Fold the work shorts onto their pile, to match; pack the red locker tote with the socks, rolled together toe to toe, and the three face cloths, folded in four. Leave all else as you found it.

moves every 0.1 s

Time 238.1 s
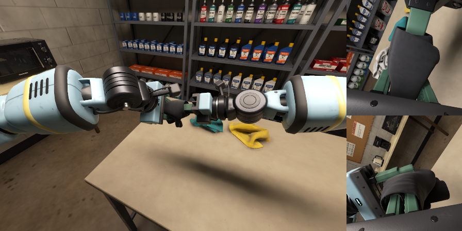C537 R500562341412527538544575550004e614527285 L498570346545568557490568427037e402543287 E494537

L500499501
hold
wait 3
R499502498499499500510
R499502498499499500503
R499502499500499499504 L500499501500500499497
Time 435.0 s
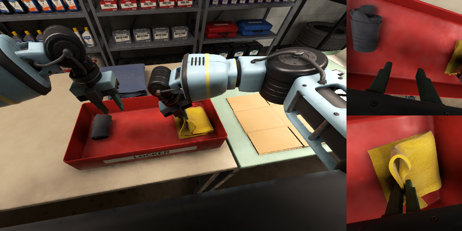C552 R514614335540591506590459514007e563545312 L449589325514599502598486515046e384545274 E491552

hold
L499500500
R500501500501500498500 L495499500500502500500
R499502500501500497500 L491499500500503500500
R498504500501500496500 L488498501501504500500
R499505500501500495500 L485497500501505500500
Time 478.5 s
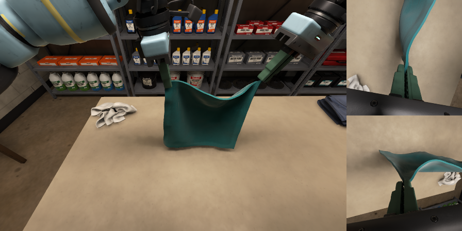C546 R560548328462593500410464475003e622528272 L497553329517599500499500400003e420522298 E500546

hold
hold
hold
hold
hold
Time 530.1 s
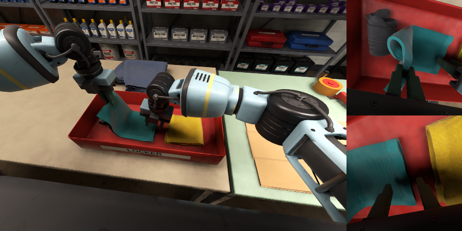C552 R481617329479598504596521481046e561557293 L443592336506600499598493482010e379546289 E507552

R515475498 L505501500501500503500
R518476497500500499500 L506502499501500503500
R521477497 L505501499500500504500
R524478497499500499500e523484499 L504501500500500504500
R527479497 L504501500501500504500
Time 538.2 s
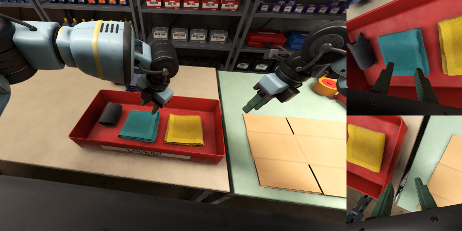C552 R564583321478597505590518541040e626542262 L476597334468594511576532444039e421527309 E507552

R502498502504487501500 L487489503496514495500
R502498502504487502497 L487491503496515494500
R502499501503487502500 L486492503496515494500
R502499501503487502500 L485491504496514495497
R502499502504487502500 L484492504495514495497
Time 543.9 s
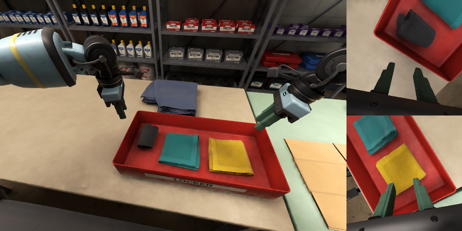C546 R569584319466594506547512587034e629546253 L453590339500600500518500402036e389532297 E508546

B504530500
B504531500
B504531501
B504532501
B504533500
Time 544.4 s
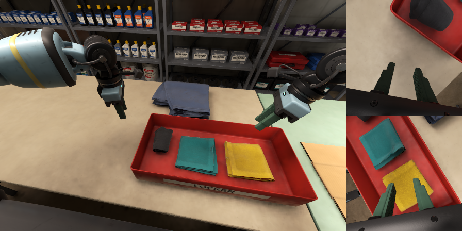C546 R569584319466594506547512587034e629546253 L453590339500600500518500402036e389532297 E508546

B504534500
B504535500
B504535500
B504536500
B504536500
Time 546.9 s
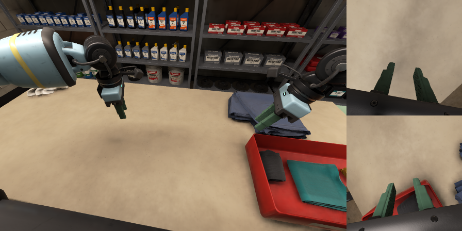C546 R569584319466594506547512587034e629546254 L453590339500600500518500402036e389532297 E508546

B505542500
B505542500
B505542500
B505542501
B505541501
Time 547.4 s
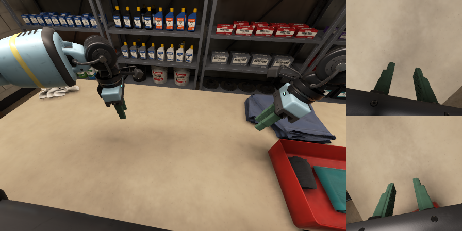C546 R569584319466594506547512587034e627546254 L453590339500600500518500402036e386532297 E508546

B505541500
B505541500
B505541500
B505540500
B505540500
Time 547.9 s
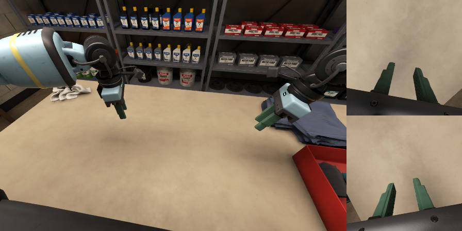C546 R569584319466594506547512587034e630546253 L454590339500600500518500402036e389532297 E508546

B505540500
B505539500
B505539501
B505538501
B504538500
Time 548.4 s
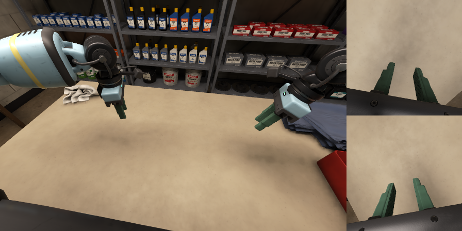C546 R569584319466594506547512587034e629546253 L453590339500600500518500402036e389532297 E508546

B504537500
B504537500
B505536500
B505535500
B504534500
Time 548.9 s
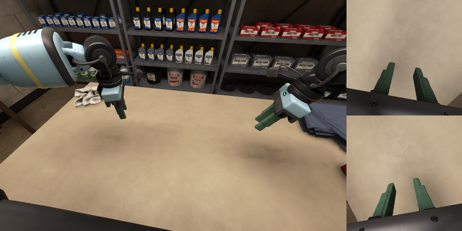C546 R569584319466594506547512587034e630546253 L454590339500600500518500402036e389532296 E508546

B504534500
B504534501
B504533501
B504532500
B504531500
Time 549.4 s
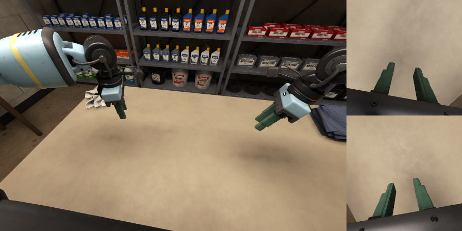C546 R569584319466594506547512587034e630546253 L454590339500600500518500402036e389532296 E509546

B504530500
B504529500
B503528500
B503527500
B503526500
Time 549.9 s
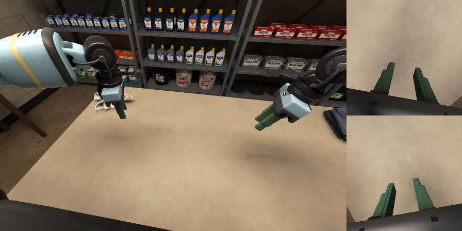C546 R569584319466594506547512587034e628546254 L454590339500600500518500402036e387532297 E508546

B503526500
B503525501
B503524501
B503523500
B503522500
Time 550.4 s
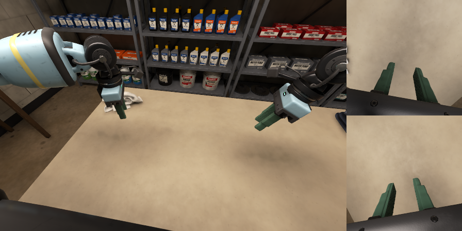C546 R569584319466594506547512587034e629546253 L454590339500600500518500402036e389532297 E509546

B503520500
B502519500
B502518500
B502518500
B502517500
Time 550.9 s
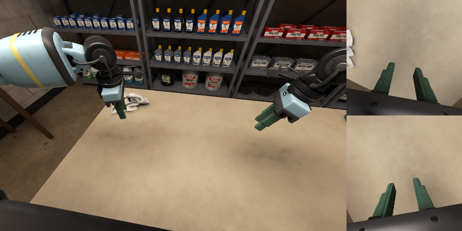C546 R569584319466594506547512587034e629546253 L453590339500600500518500402036e389532297 E508546

B502515500
B502514500
B502513500
B501512500
B501511500
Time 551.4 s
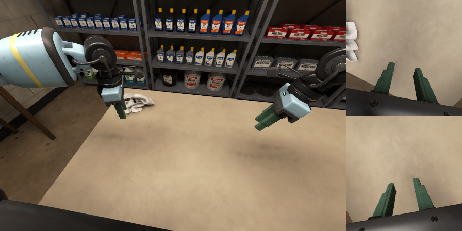C546 R569584319466594506547512587034e629546253 L453590339500600500518500402036e389532296 E508546

B501509500
B501508500
B501507500
B501506500
B501505500
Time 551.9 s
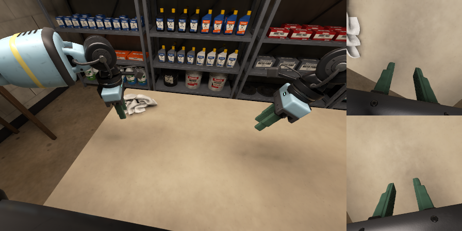C546 R569584319466594506547512587034e629546253 L454590339500600500518500402036e389532297 E508546

B500504500
hold
hold
hold
hold
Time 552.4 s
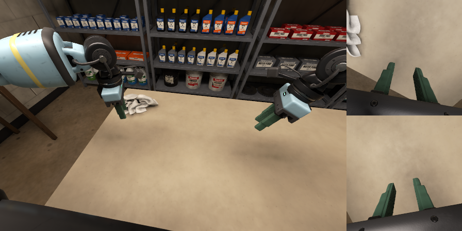C546 R569584319466594506547512587034e629546253 L453590339500600500518500402036e389532297 E508546

hold
hold
L498500502500502500500
L497500505500505500500
L495501507501507500500
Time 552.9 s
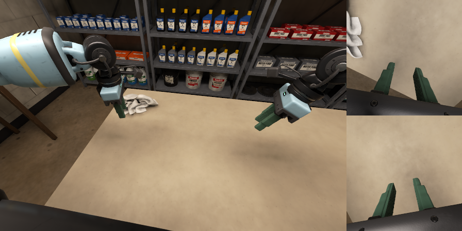C546 R569584319466594506547512587034e629546253 L453590341500600500513500401036e389532297 E508546

L494501509501509499500
L492502512501511499500
L491503513501512500500
L491504513501512500500
L491505513501513499497
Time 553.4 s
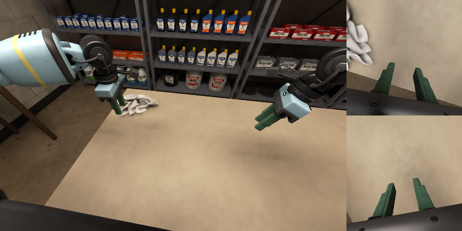C546 R569584319466594506547512587034e629546253 L448591347502600502493502400036e388534296 E508546

L491506514501513499500
L491506514501512500500
L492506514502512500500
L492507514502513499500
L491508514501513499500
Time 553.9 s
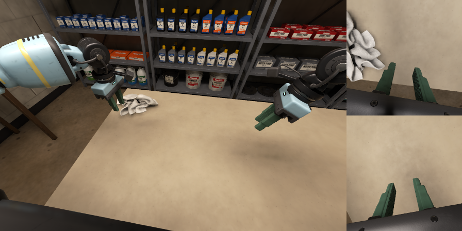C546 R569584319466594506547512587034e629546253 L444595355504600503469504405033e388536297 E508546

L491509513501512500500
L492509514501512500500
L492509514501513499500
L492509514501513499500
L492509514502512499500
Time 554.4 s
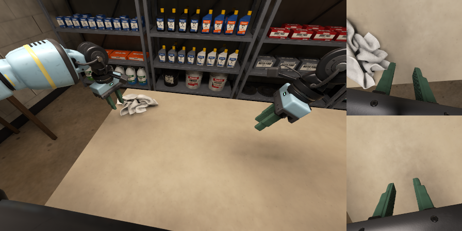C546 R569584319466594506547512587034e629546253 L439600362505600504448506415033e390540298 E508546

L492511515502512500500
L491513515502512500500
L492514515502513499500
L491517515502512499500
L492519516503512499500e507507505
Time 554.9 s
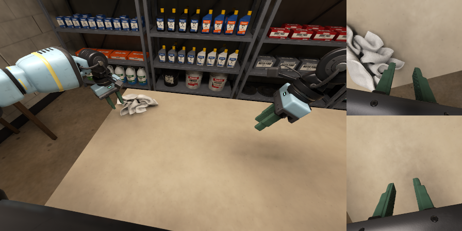C546 R569584319466594506547511587034e629546253 L435607370508600505430509429033e392544300 E508546

L492521515503512499500
L493519513502511500500
L495516511502509500497
L497512509501506500500
L497508506501504500500
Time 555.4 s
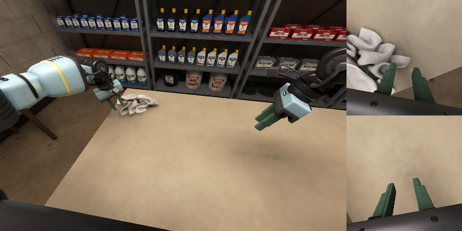C546 R569583319466594506547512587034e629546253 L432616376510599507419512442030e396548302 E508546

L498505503
L499502501501501500500
hold
L500499500
hold
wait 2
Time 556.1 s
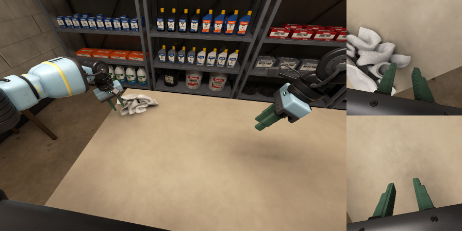C546 R569583319466594506547512587034e629546253 L431617377510599507418512444030e397549302 E508546

L500500500500502500500
L500500500500504500500
L499501499499507500500
L499502499499509500500
L499502499500510500500
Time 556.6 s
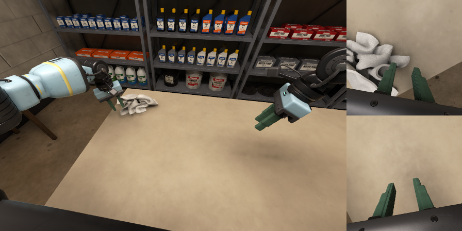C546 R569583319466594506547512587034e629546253 L431617376510599505412512453030e397549302 E508546

L499503500500511501500
L499504500500512501500
L500505499500512500497
L499505499500511500500
L499505499500510501500
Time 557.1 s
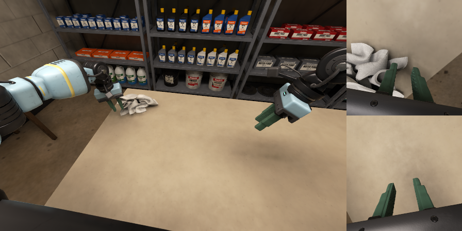C546 R569583319466594506547512587034e629546253 L431619376511599503405511471027e398551303 E508546

L500507500500507501500
L501509500
L500511500
L500513500
L500514500
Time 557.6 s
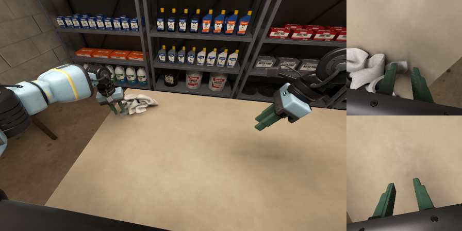C546 R569583319466594506547512587034e629546253 L431625376510599503403510477027e400553303 E508546

L500512500
L500509500
L500506500
L500503501
hold
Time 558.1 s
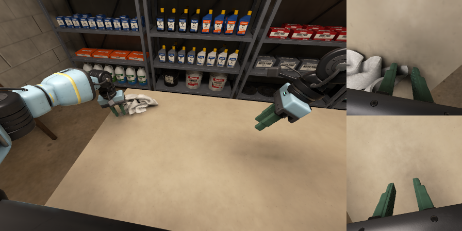C546 R569583319466594506547512587034e629546253 L431629376510599503403510477027e401555303 E508546

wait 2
L500501500
L500502500
L500502500
L500502500
L500502500
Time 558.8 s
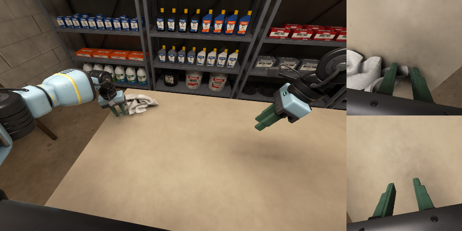C546 R569583319466594506547512587034e629546253 L431629376510599503403510477027e401556304 E508546

L500502500
L500503500
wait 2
L501503500500500500496
L502503500500500499491
L503502500500500499500
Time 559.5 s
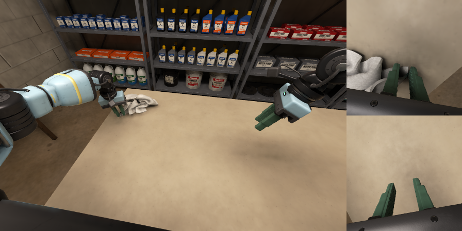C546 R569584319466594506547512587034e629546253 L431629376510600503403510477019e402556304 E508546

L503502500500500500493
L504502501
L502502501500500500497
L502502500
L501502500500500500497
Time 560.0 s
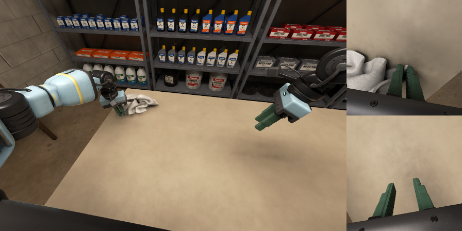C546 R569584319466594506547512587034e629546253 L432629377510599503403510477008e402556304 E508546

L501502500
L501503500
L502503500
hold
L501502500
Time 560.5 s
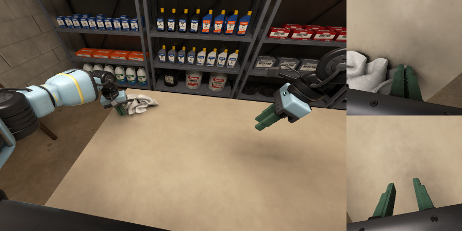C546 R569583319466594506547511587034e629546253 L433629377510599503403510477003e403556304 E508546

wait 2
L500503500
L500502500
L501498500
R500500501500500501500 L501492500
R500500500501499502500 L502485500
L503478500
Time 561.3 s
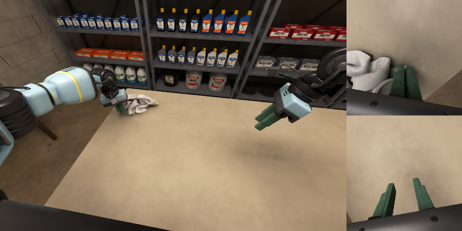C546 R569583319465593506547512588034e630546253 L434626376510599503403510477003e402554304 E508546

R500500500501499502500 L504475500
R499499500501499502500 L505473500
R499500500501499502500 L506474499499499500500
R499499500501500503500 L507474499499497500500
R499499500501500503500 L508475498500495500500e499484500
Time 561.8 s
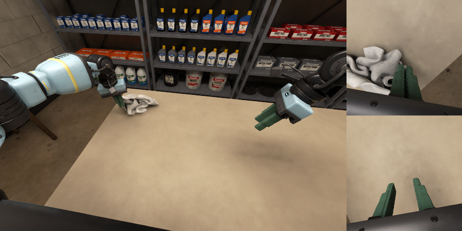C546 R569583319462592507545512589034e630547252 L436614376510599502404510476003e401548304 E508546

R499499500501500503500 L510474498500494499500
R499500500502500503500 L511474497499494499500
R499501500502500503500 L512476497499494500500
R499500500502500503500 L514475497500494500500
R499499500501500504500 L515475496500494500500
